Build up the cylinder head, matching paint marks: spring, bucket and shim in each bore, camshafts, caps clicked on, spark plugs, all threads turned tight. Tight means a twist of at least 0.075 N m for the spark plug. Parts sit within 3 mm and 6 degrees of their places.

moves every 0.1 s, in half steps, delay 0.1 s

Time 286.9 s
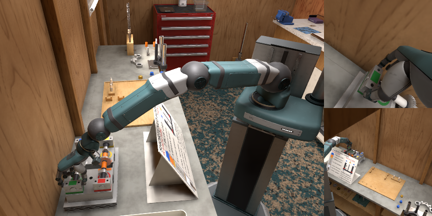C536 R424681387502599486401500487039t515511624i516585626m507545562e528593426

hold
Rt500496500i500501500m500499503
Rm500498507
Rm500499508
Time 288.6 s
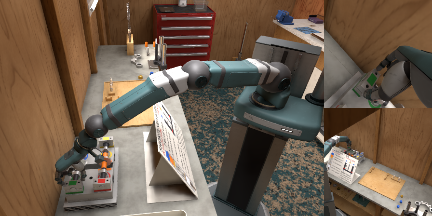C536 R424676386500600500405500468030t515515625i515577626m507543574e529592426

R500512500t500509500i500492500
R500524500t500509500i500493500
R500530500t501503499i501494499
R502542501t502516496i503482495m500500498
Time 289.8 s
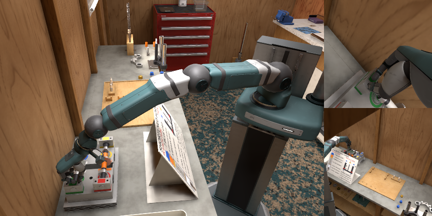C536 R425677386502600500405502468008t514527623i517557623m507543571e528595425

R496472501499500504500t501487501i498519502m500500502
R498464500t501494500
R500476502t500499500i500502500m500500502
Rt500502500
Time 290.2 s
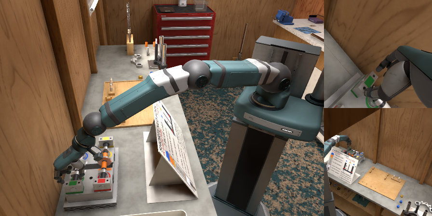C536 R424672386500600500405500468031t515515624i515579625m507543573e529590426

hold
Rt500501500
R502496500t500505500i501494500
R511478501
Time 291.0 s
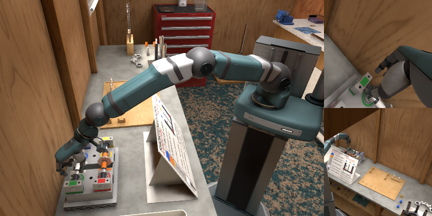C536 R429659387499600500405499468020t515522624i515570626m507543574e534573427

R521370511t500509498i501490497m500500498
R515374511t500501500i499500500m499500500
R513384511i500503501
R508410508i499505501
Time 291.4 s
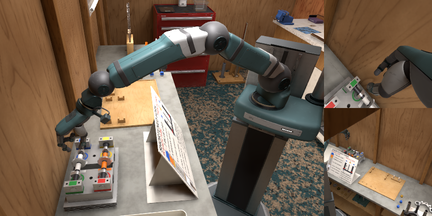C536 R433633389499600500405499468012t515527624i515566625m506543573e542558430

R505438505
R502470501
R500490500
hold
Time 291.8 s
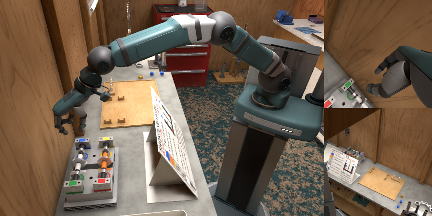C536 R434621390500600500405500468016t515525624i515569625m506543574e543556431

hold
B500500501
B494500504
B484500511
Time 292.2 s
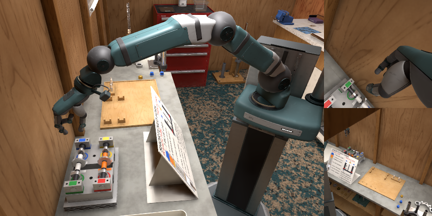C536 R434621390500600500405500468016t515525624i515569625m506543574e544556431

B471500515
B460500516
B451500521
R502500502 B444500528
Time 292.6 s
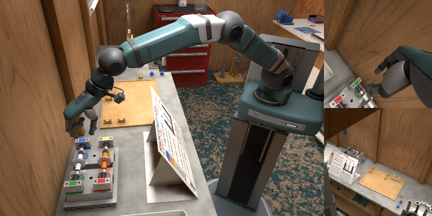C536 R448621388500600500408500460016t515525624i515569625m506543574e555556439

B438500533
R502498500 B435500538
B435499540
B436499541
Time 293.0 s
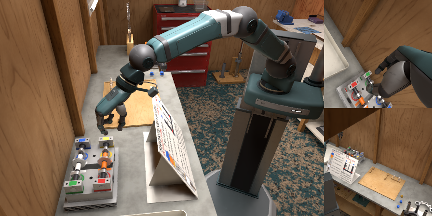C536 R470621393500600500413500450016t515525624i515569625m506543574e571556456

B440500538
B447500534
B455500532
B464500527
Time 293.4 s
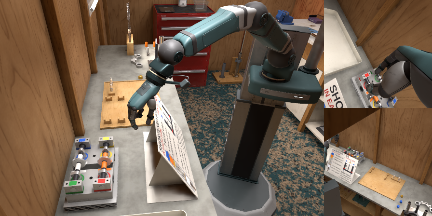C536 R491621400500600500419500441016t515525624i515569625m506543574e584556472

B476501518
R498502500 B488501509
B496501501
R498502496 B499501491
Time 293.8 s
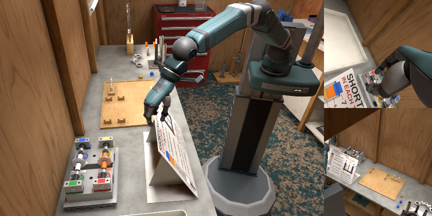C536 R498621402500600500422500438016t515525624i515569625m506543574e587556477

B498501477
R498498504 B497501463
R498500506 B495501452
B494501443
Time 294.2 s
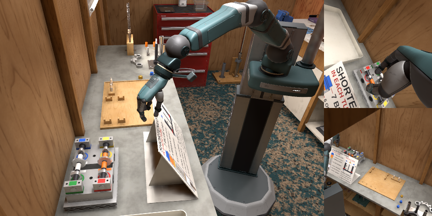C536 R488621415500600500417500444016t515525624i515569625m506543574e582556485

R500500500 B493502435
R500498502 B493502429
R498500502 B492502425
B492502423
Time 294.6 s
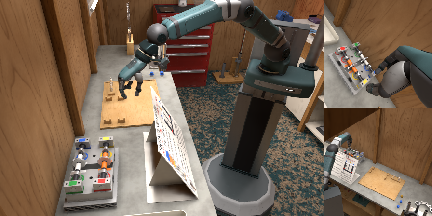C536 R468621452500600500407500462016t515525624i515569625m506543574e574556502

B492502423
B492502425
B493502429
B494502436
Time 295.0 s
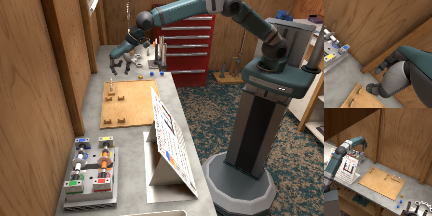C536 R455621498500600500401500484016t515525624i515569625m506543574e570556522

R502500499500500500500 B494502443
B495501452
R500498500 B497501463
B498501475
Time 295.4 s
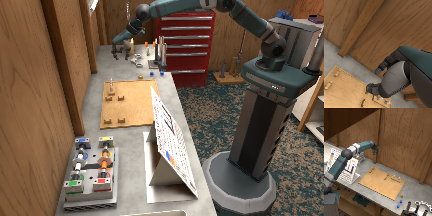C536 R453621531500600500400500500016t515525624i515569625m506543574e569556535

R499502496 B499501486
R500500497 B505501491
B516501482
R497502500 B531500462
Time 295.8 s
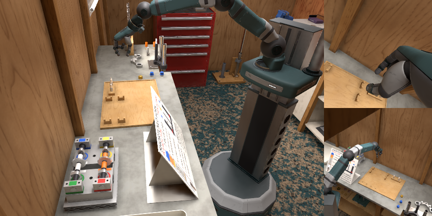C536 R452621537500600500400500504016t515525624i515569625m506543574e567556535

B544498439
R495504504 B554497427
R497502503 B558496424
B558496424
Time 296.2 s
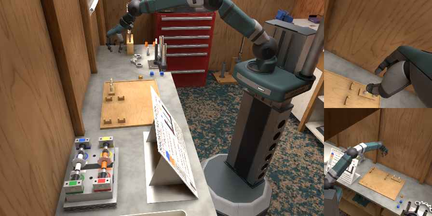C536 R437621555500600500402500518016t515525624i515569625m506543574e549556538

B554496429
B546496440
B533497456
B517498476
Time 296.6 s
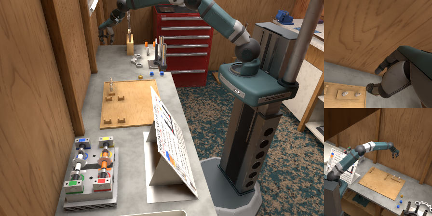C536 R424622581500600500407500536016t515525624i515569625m506543574e534556544

R506496499
R505496496
hold
hold
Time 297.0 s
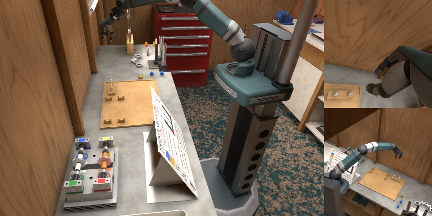C536 R424621586500600500408500538016t515525624i515569625m506543574e533556544

hold
hold
hold
hold
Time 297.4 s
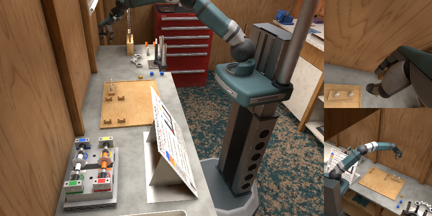C536 R424621585500600500408500538016t515525624i515569625m506543574e533556544

hold
B500500500
E509501
E531502
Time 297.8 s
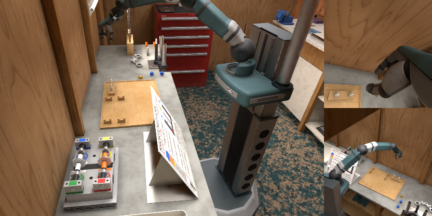C536 R424621585500600500407500538016t515525624i515569625m506543574e533556544

E563504
E597506
E623507
E639508
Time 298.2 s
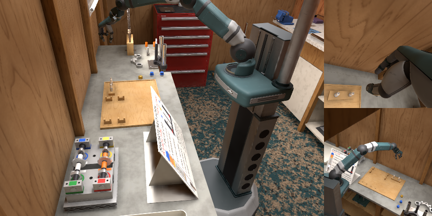C536 R424621585500600500407500538016t515525624i515569625m506543574e533556544

E641508
E630508
E607507
E574505
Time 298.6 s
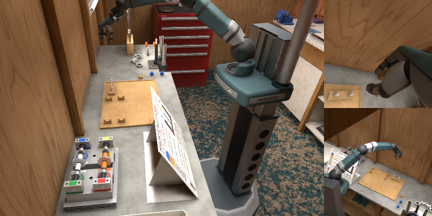C536 R424621585500600500408500538016t515525624i515569625m506543574e533556544

hold
hold
hold
hold
